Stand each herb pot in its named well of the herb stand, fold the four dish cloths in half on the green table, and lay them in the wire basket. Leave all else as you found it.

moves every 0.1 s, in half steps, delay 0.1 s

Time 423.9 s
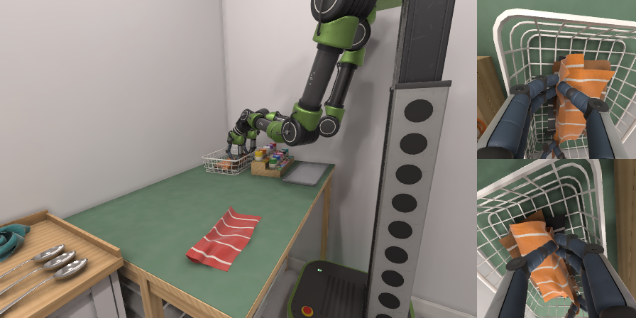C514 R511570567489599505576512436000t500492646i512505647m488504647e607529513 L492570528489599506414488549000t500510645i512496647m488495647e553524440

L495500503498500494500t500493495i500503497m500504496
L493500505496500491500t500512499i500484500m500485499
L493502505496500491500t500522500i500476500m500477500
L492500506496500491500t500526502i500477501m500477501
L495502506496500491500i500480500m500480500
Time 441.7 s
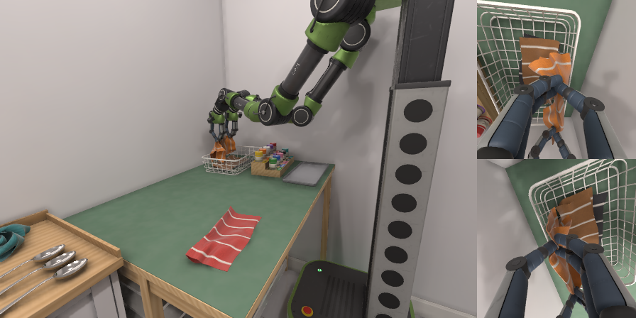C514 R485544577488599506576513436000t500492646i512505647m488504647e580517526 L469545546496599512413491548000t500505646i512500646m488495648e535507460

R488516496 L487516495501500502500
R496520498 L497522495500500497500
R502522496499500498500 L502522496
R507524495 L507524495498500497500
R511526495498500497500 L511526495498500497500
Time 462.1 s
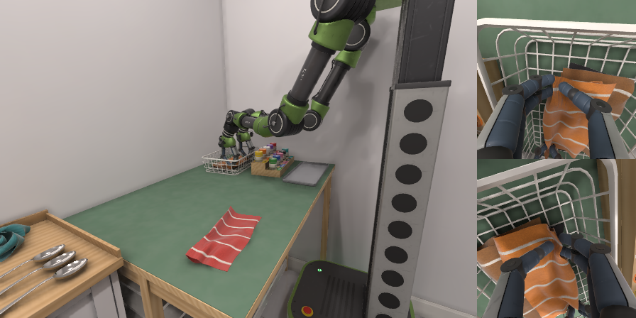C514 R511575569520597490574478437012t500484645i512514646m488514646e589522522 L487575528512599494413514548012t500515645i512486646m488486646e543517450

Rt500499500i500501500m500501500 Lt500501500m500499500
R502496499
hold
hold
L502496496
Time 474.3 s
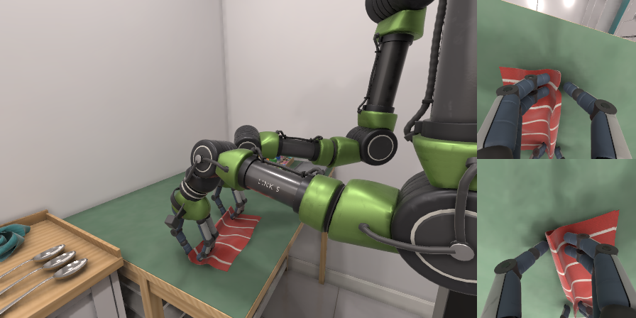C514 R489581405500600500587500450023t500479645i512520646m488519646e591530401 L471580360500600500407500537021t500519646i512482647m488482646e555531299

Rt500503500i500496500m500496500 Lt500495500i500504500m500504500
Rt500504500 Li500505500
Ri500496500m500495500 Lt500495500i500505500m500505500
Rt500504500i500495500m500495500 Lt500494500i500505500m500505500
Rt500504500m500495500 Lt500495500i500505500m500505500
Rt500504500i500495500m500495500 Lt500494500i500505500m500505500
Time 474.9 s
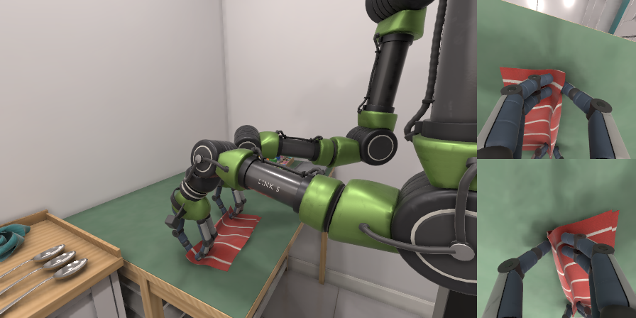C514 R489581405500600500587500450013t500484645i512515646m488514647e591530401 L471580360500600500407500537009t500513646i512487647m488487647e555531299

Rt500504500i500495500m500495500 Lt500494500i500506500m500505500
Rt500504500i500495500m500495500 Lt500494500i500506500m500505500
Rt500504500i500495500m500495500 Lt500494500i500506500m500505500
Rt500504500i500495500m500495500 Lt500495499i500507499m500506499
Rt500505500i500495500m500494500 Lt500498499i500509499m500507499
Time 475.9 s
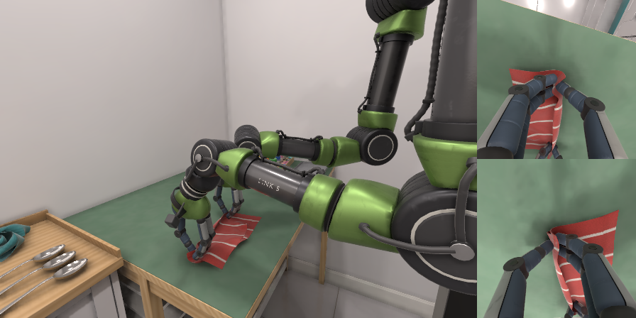C514 R489581405500600500587500450000t500488647i512505647m488506648e591530401 L471580360500600500407500537000t500507647i512493648m488493648e555531299

Rt500523489i500485492m500483491
hold
Rt500521490i500485493
Rm500483492
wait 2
R503494501 L502496499
R503490501 L502492499
R503484501 L502486499
R504482500 L502484499
R504480500 L503480498
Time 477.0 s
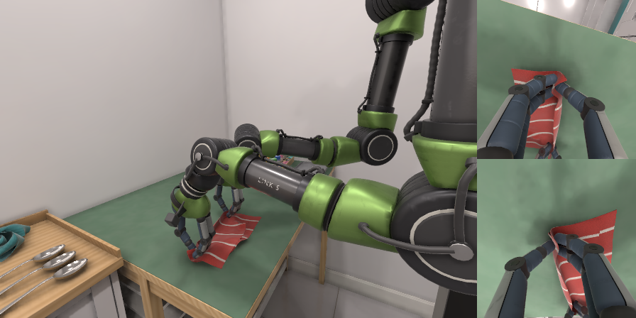C514 R489579405500600500587500450000t500490646i512505647m488506648e591530401 L471579360500600500407500537000t500506646i512493648m488493648e555531299

R505478497 L505478497
R507474496 L507474496
R508472497 L507472496
R510472496 L507472496
R510472496 L507474496
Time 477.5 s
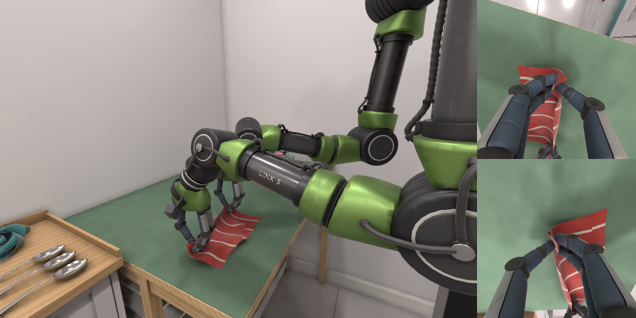C514 R490575405500600500587500450000t500490646i512505647m488506648e591530401 L472575360500600500407500537000t500506646i512493648m488493648e555531299

R510474496 L507476496
R508478497 L507480496
L505486497
L503492498
hold
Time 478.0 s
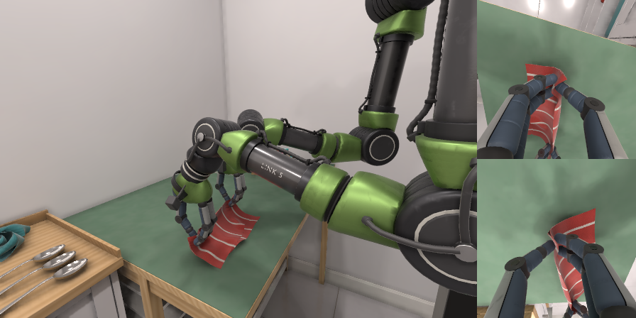C514 R491570404500600500587500450000t500490646i512505647m488506648e592531401 L473570359500600500407500537000t500506646i512493648m488493648e555531299

hold
hold
R503488501 L502490499
R504478500 L504480500
R506464498501502502500 L506464498
R509454499 L509452499
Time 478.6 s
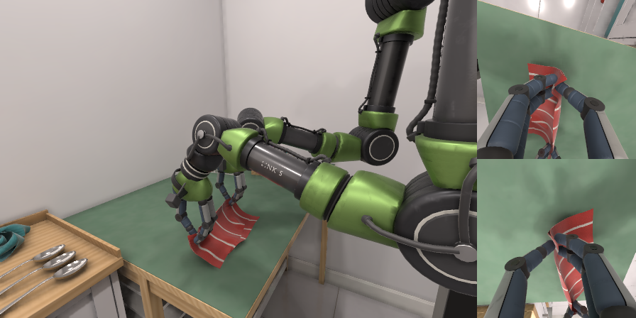C514 R492568404500600500587500450000t500490646i512505647m488506648e591530400 L474568359500600500407500537000t500506646i512493648m488493648e555531299

R512446500 L509446499
R511442502500502500500 L508444502
R509442506 L507444507
R507444515501504497500 L506444513
R504442526 L503440524500502500500
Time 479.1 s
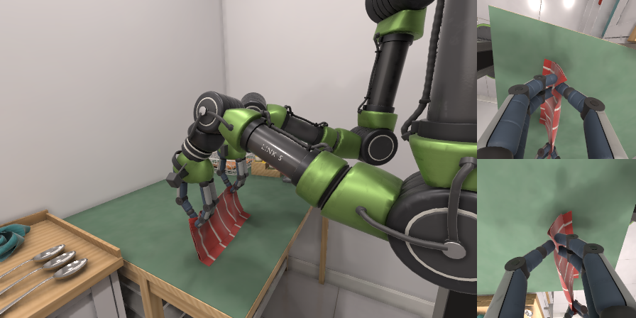C514 R493558404499600500586501449000t500490646i512505647m488506648e590530400 L475558359500600500407500537000t500506646i512493648m488493648e554531300

R504438536501504497500 L501438535499504498500
R501438547499504498500 L499436548
R499438555498506497500 L498438556498504497500
R498440560 L496440562
R497444563498504497500 L493444564498502497500
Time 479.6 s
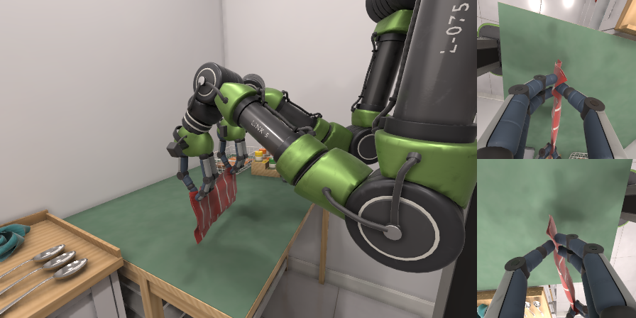C514 R493545412501600500584499446000t500490646i512505647m488506648e584530401 L475545367501600500408501539000t500506646i512493648m488493648e545531308

R495448567501504497500 L492448566498502497500
R494452570501506497500 L492452569498504497500
R492458574501506497500 L492456574
R492462576498506497500 L490462575501504497500
R490466577498506497500 L487468577501502497500
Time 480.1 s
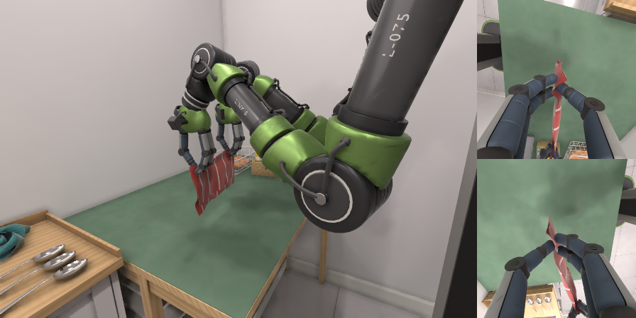C514 R492535426503600499582497444000t500490646i512505647m488506648e575527405 L473535381503600498409504541000t500506646i512493648m488493648e534528322

R490472577 L485472578500504496500
R489476580501506497500 L485476581
R488478581501506497500 L485478581499504498500
R488478581501506497500 L486480580499504498500
R488480579501506497500 L486480580
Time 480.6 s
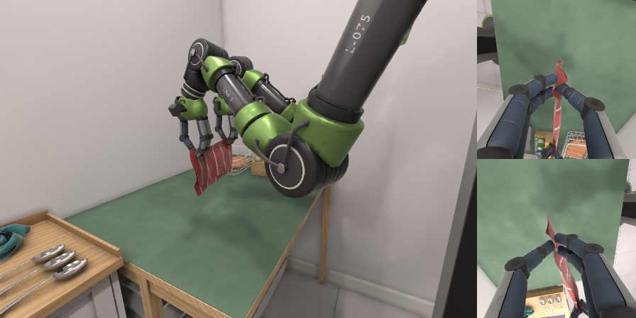C514 R489529444506600497580494440000t500490646i512505647m488506648e565523414 L469529400506600497410506543000t500506646i512493648m488493648e524520338

R489480576501506497500 L485480578501502497500
R488482571 L487482572501502497500
R491484558499504498500 L489486557501502497500
R495488541 L491490539
R498492520 L496494519500502500500
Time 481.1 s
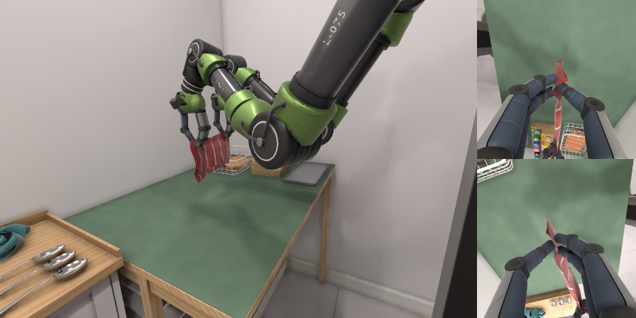C514 R486525459507600496578492437000t500490646i512505647m488506648e559519421 L467525415508600496411509545000t500506646i512493648m488493648e519513349

R500496507
hold
hold
hold
R502498499 L501500497
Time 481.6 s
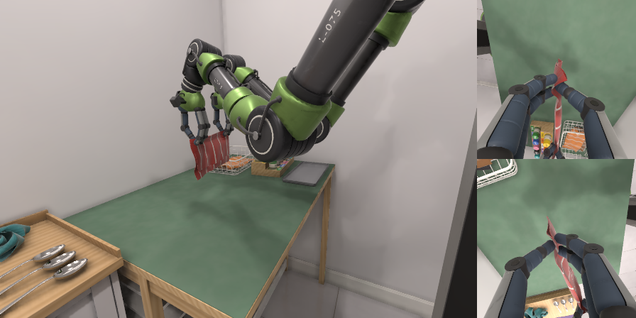C514 R486525461507600496577492437000t500490646i512505647m488506648e558518422 L466525417508600496411508546000t500506646i512493648m488493648e519512350

hold
hold
hold
hold
hold
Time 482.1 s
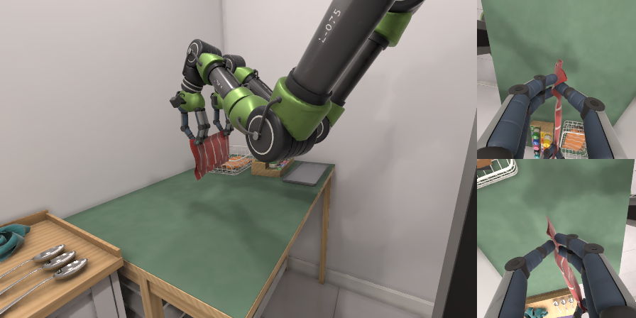C514 R486525461507600496577492437000t500490646i512505647m488506648e558518422 L466525417508600496411508546000t500506646i512493648m488493648e519512350

B500499500
B501495500
B504487499
B507478498
B510468498
B512460497
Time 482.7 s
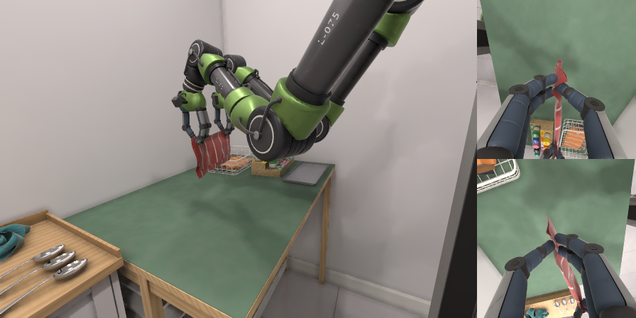C514 R487524465507600496577492437000t500490646i512505647m488506648e560518427 L467524421508600497412508546000t500506646i512493648m488493648e520512355

B515452496
B517446496
B518440496
B519437495
B520434495
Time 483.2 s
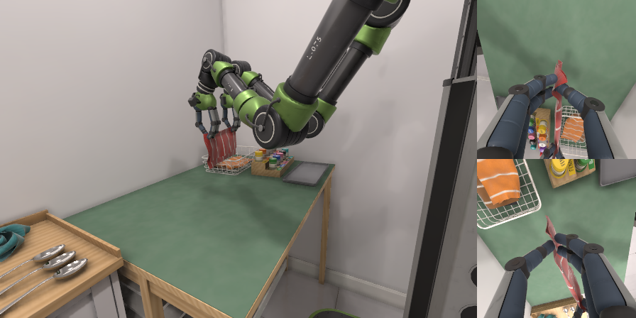C514 R493525494507600496576492436000t500490646i512505647m488506648e565518453 L473525450508600496412508547000t500506646i512493648m488493648e525512382

B521432495
B521431495
B520433495
B519436495
B518439495
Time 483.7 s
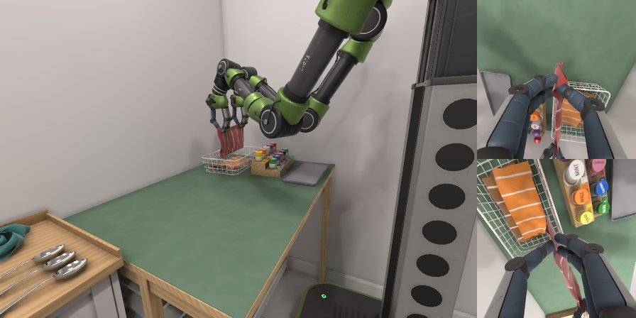C514 R503525532507600495575492435000t500490646i512505647m488506648e574518489 L482525488507600496413508549000t500506646i512493648m488493648e532512419

R501496494502500499500 B517444496
B516451497
B513458497
B510466497
B508475498
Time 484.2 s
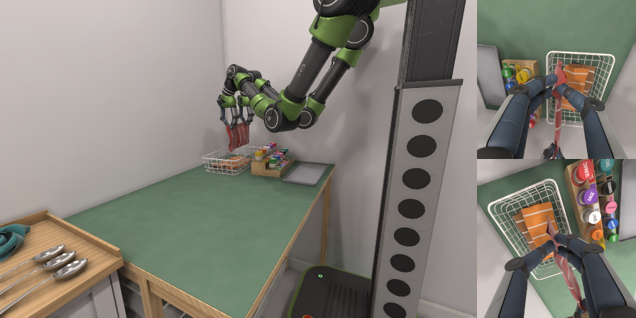C514 R512525564508600496574491433000t500490646i512505647m488506648e582518522 L490525521507600496414509550000t500506646i512493648m488493648e540512452

B505484499
hold
hold
hold
hold
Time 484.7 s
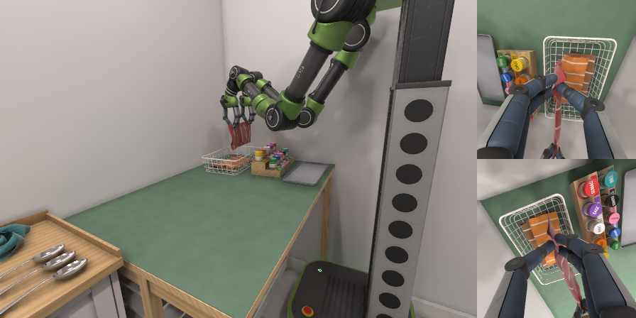C514 R513525570508600496574491433000t500490646i512505647m488506648e583518526 L491525526507600496414508550000t500506646i512493648m488493648e541512456

hold
hold
hold
hold
hold
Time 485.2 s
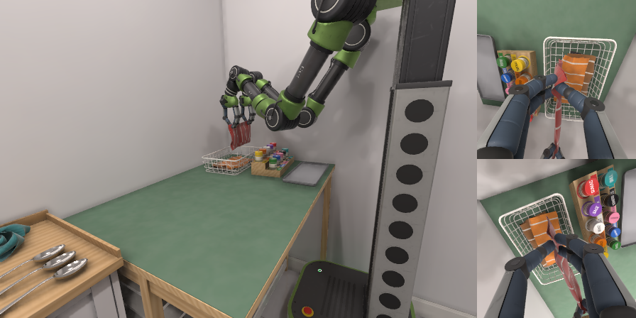C514 R513525569508600496574491433000t500490646i512505647m488506648e584518526 L491525526507600496414508550000t500506646i512493648m488493648e541512456

hold
hold
hold
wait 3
R505506497 L505506497
R508516494 L508516494
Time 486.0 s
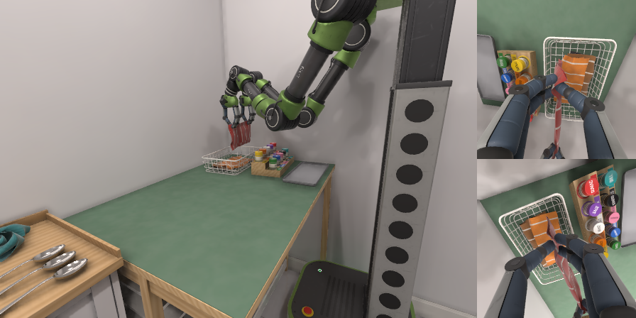C514 R513525569508600496574491433000t500490646i512505647m488506648e584518526 L491525526507600496414508550000t500506646i512493648m488493648e541512456

R513530491 L513530491
R517538490 L516540488
R521546488 L518544487
R519546489 L519546489
R516544491 L515542490
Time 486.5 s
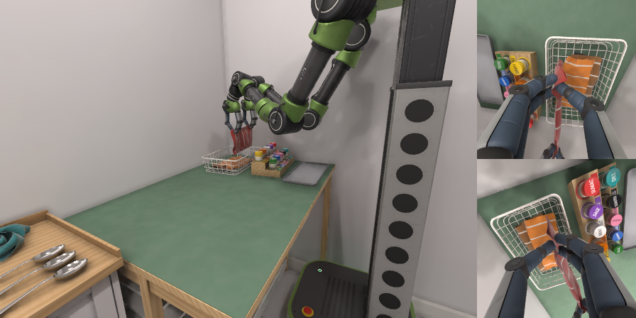C514 R516533568508600496574492433000t500490646i512505647m488506648e589522523 L494533524507600496414508550000t500506646i512493648m488493648e544516452

R511538492 L511538492
R508534494 L508534494
R505532497 L505532497
R502530499 L502532496
R498528501 L497528500
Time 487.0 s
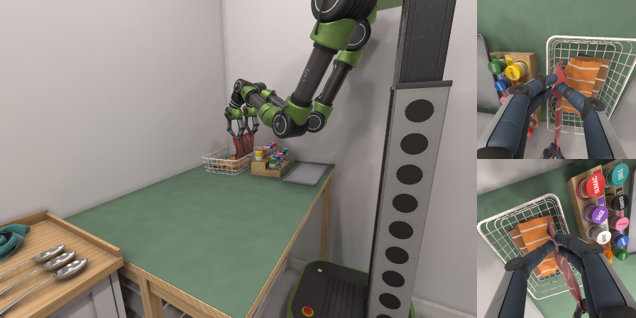C514 R518540567508600496574491433000t500490646i512505647m488506648e593524520 L496540524507600496414508550000t500506646i512493648m488493648e546518449

R492524503 L491526501
R486520505501500502500 L486520505
R483516507 L482518506501500502500
R481516508502500503500 L479516508
R481518508 L481516508502500503500
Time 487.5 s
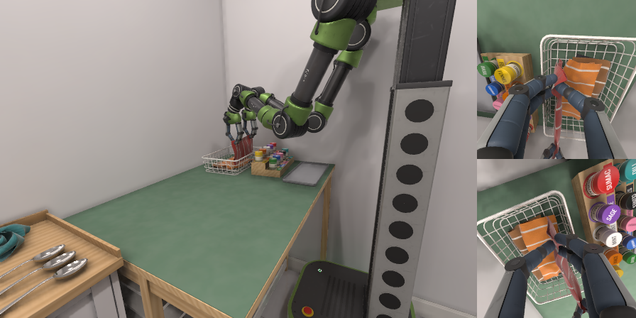C514 R515546568507600496574492433000t500490646i512505647m488506648e594524520 L493546525507600496414508550000t500506646i512493648m488493648e546518448

R483520507 L483520507
R487524506502500503500 L488524504
R491526504 L490526503502500503500
R492528503 L491528501
R492528503 L492528503
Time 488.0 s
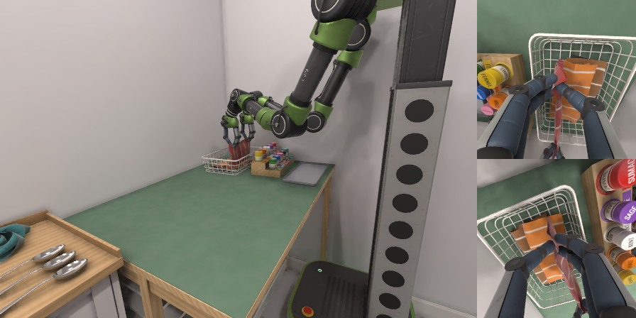C514 R512550570505600497574494433000t500490646i512505647m488506648e593524520 L490550527506600497414506550000t500506646i512493648m488493648e545518448

R489528505502500503500 L488528504501500502500
R486528508 L485528506
R481528508 L480528507502500503500
R478526511 L480526509
R478526511502500503500 L478526511502500503500
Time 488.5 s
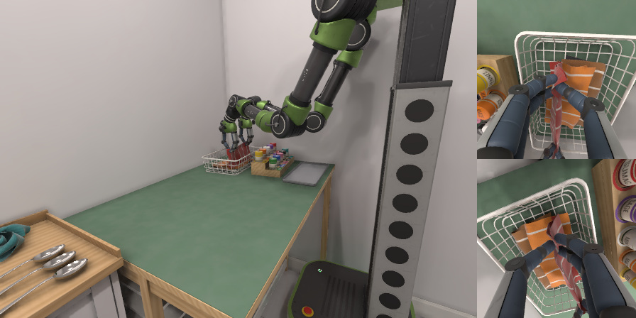C514 R509557571504600498574495433000t500490646i512505647m488506648e593524520 L487557528504600498414505550000t500506646i512493648m488493648e544518448

R478524511 L478526511
R478526511 L477526509502500503500
R478526511502500503500 L477526509
R478524511 L477524509
R480522509 L479524508502500503500
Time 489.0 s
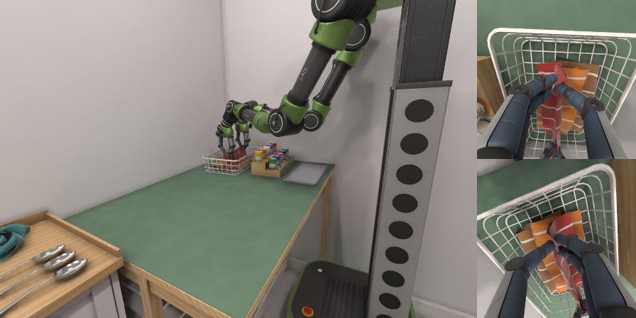C514 R504563574503600499574497433000t500490646i512505647m488506648e591523522 L482562531503600499414503551000t500506646i512493648m488493648e543517450

R480522509 L479522508
R480522509501502502500 L481522508
R481522508502502503500 L480520509
R480520509 L481520508501500502500
R483518510 L480520507
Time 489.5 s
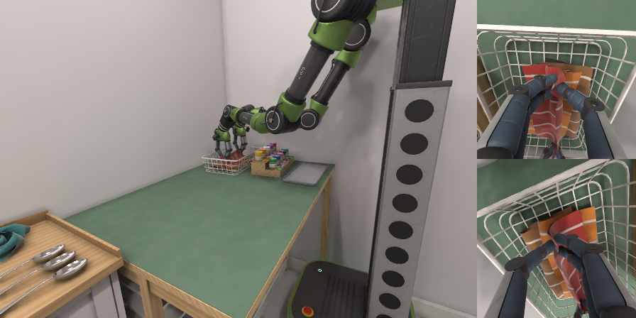C514 R499568576501600500574499433000t500490646i512505647m488506648e588521523 L477567533501600500414501551000t500506646i512493648m488493648e540514452

R483518510501500502500 L481520508502500503500
R484516509 L481516508
R483514507 L483514507
R483510507 L483512504
R486510505 L488510504
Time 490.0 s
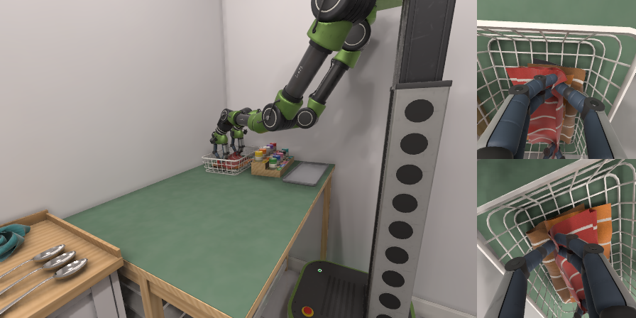C514 R495572578500600500574500433000t500490646i512505647m488506648e585519525 L473572535500600500414500551000t500506646i512493648m488493648e538512454

R492506503 L491506501
hold
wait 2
R502498499t500520490 Lt500480489i500516492
Rt500514493i500491495m500489494 Lt500487493i500510495m500509495
Rt500502497i500503498m500501497 Lt500501497i500499497m500499497
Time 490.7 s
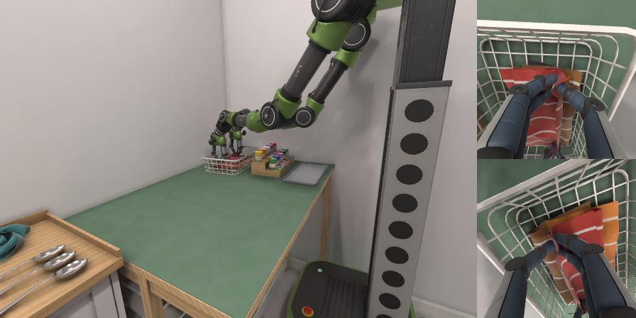C514 R494573579500600500574500433000t500490646i512505647m488506648e583518526 L472573536500600501414500550000t500506646i512493648m488493648e536511456

Rt500493499i500511499m500510498 Lt500511499i500491499m500491499
Rt500491500i500511500m500511499 Lt500513500i500490499m500490500
Rt500490501i500510501m500510500 L502496499t500512501i500490501m500490501
Rt500496501i500505501m500505501 Lt500505500i500495500m500496500
Rt500499500i500501500m500501500 Lt500501500i500499500m500499500
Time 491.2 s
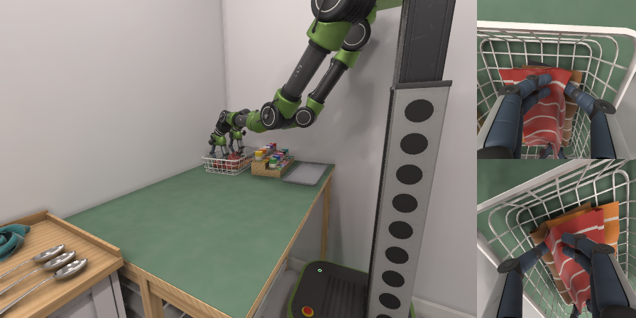C514 R494573579500600500574500433018t500481646i512517646m488517646e583518526 L472573536500600500414500550019t500519645i512483646m488483647e536511456

Rt500501500 Lt500499500
Lt500498500i500502500m500501500
Lt500495498i500504499m500504499
R502496499 Lt500494498i500505499m500505499
Lt500496499
Lt500499500i500501500m500501500
L500496497t500505502i500496501m500496501
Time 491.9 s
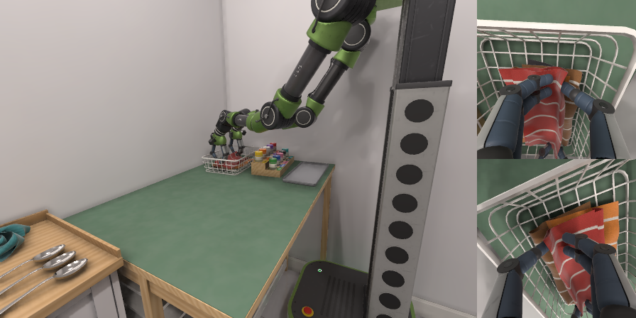C514 R494573579500600500574500433018t500482646i512517646m488517646e583518526 L472573536500600500414500550009t500513644i512487645m488487646e536511456

hold
hold
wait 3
R500496497
R501496494 L500500497
hold
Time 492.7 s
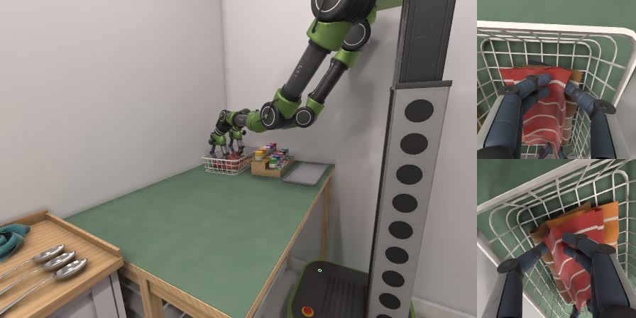C514 R494573579500600500574500433018t500482646i512517646m488517646e583518526 L472572536500600500414500550018t500518646i512483646m488483646e536511456

hold
R500498497 L500498497
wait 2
R497494500 L499492498
R494488502 L496488501
R491482504 L490482503
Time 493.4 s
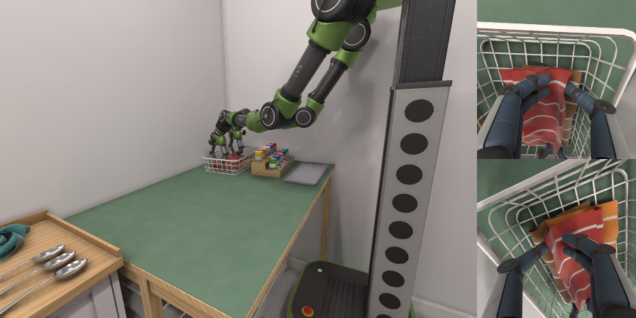C514 R494572579500600500574500433018t500482646i512517646m488517646e583518526 L471572536500600500414500550018t500518646i512483646m488483646e536511456

R491480504 L488480504
R491476504 L490474503
R494468502 L494468502
R496458501 L497460500
R500452497 L499452496
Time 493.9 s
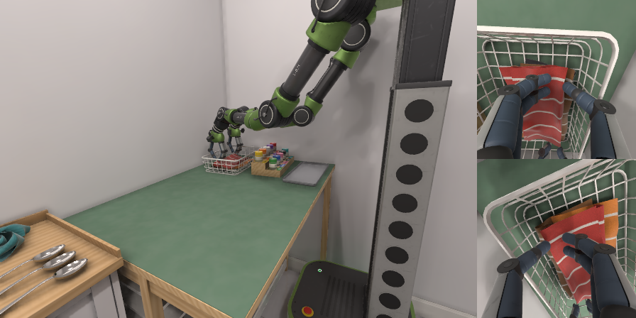C514 R491568580500600500574500433018t500482646i512517646m488517646e581517527 L469568537500600500414500550018t500518646i512483646m488483647e535509457

R505446497 L503446490
R510444493 L505444487500498500500
R516442491 L511444480
R521442488 L515442477
R525442487 L518444473
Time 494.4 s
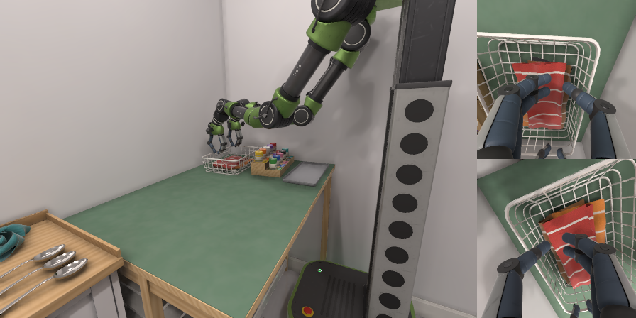C514 R493556579500600500574500433018t500482646i512517646m488517646e581517527 L470556535500600501413499550018t500518646i512483646m488483647e536511455

R527444486 L519444472499498498500
R522454487 L517452476
R516464488 L513464481
R510478493 L509480489
L504490495
